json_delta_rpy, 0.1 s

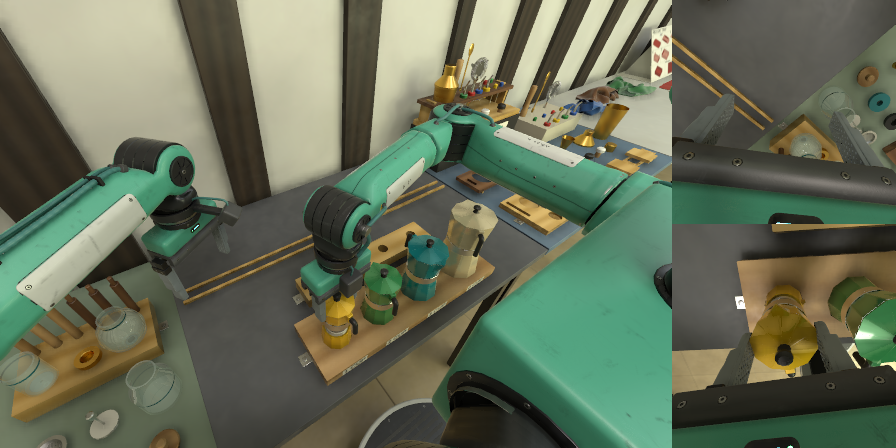R 365 144 143, 0 0 -100, 12 -99 0, 63. L 526 324 198, -1 0 -100, -57 82 1, 102. Base. Camera 109 314 619, 62 -40 -68, -55 -84 0

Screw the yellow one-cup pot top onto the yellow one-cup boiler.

{"right": {"position": {"x": 0.9, "y": 0.4, "z": -2.1}, "grip": 0.48}}
